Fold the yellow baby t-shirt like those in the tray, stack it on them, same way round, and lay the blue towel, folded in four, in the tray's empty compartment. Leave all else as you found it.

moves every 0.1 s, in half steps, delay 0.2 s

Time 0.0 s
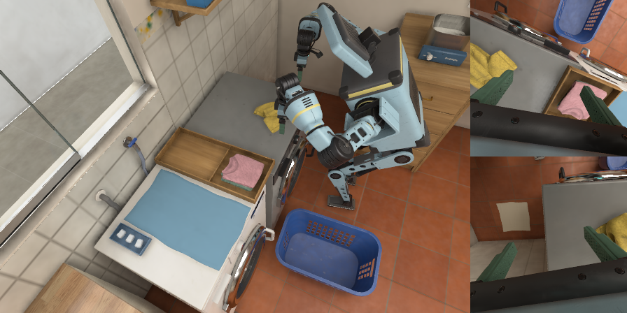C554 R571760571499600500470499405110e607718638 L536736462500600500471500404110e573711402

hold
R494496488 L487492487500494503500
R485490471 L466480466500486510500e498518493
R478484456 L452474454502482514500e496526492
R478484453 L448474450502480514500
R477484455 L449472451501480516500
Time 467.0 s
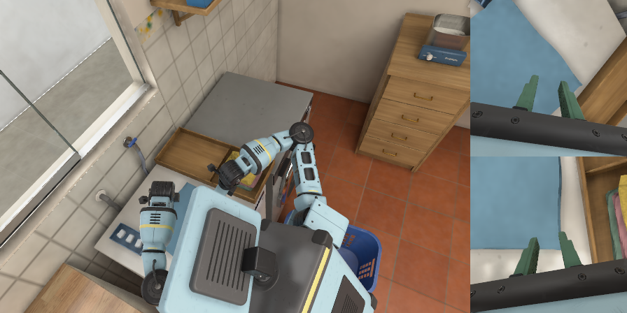C554 R460768393463593503547516587033e546723431 L411762387483595527506474596034e426719296

L504500505499504502500
hold
R500500500
hold
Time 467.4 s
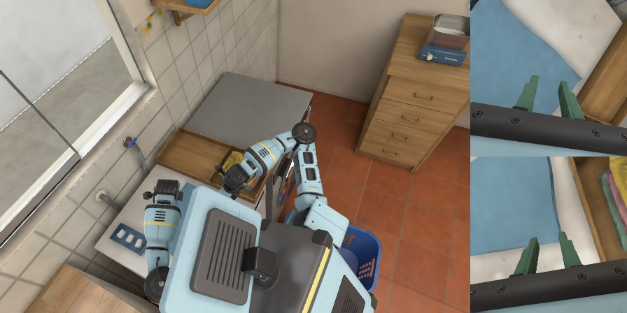C554 R463768391462592505557519580033e548724431 L413762389482594528515474595034e427718297

R498500499 L500500497
R497500498 L496502495500498500500 B500500498
R495500496500498500500 L494500495 B500500496
R494500495 L493500492500498500500 B500500495
R492500494500498500500 L493500490 B500500495
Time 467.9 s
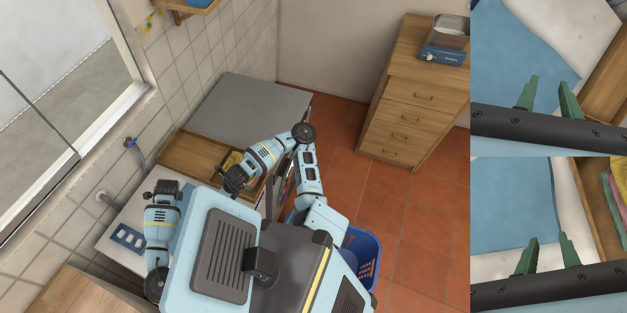C554 R463768391462592505556519580033e548723431 L413762389481594528514474595034e427718297

R490500493500496500500 L490500487500498500500 B500500493
R489500491 L488500486500496500500 B500500492
R487500490500496500500e486492499 L487500485500494500500 B500500490
R484500491500496500500e484488498 L486500482500496500500 B501500489
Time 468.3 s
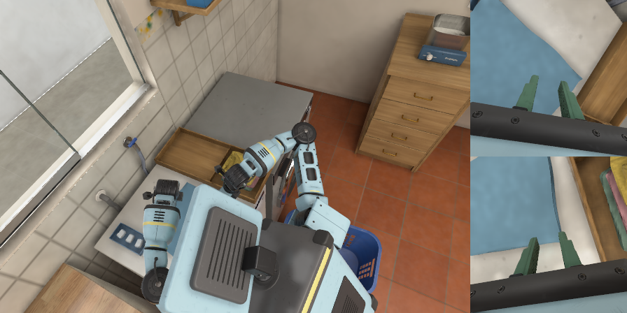C554 R464768391462592505556519581033e549723431 L413762389481594529515474595034e425718297

R483500489500496500500 L484500478500496500500 B501501488
R483502487500494500500 L480500477500494500500 B501501487
R481500485500494500500 L481500475500494500500 B500500486
R479500484500494500500 L481500475500494500500 B500500485
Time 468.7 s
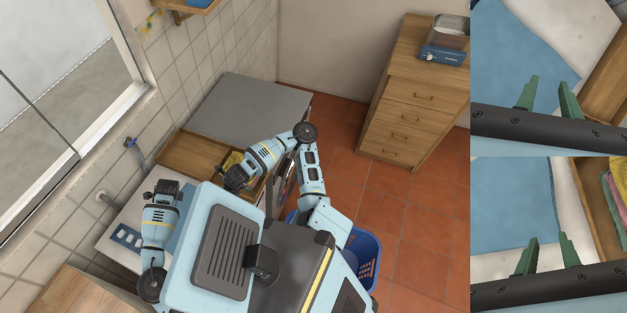C554 R463768391462592505556519580033e549721430 L413762389481594529514474595034e422718297

R479500484500494500500 L478500473500494500500 B501500484
R476500482500492500500 L476500469500494500500e479494474 B501500482
R473500482499492502500 L474500468500492500500e480488470 B501501482
R475500481499492502500 L477500467500492500500 B501501481
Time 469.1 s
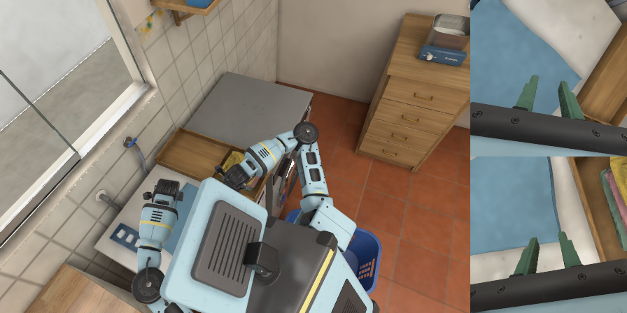C554 R464768391462592505556518581033e550720429 L413762389481594529514474595034e418717297

R473500479500492500500 L474500465500492500500 B501500480
R470500480500492500500 L471502465498492499500 B501500479
R470500480500492500500 L471500465498492499500 B501500479
R471500478500492500500 L471500463500492500500 B501501478
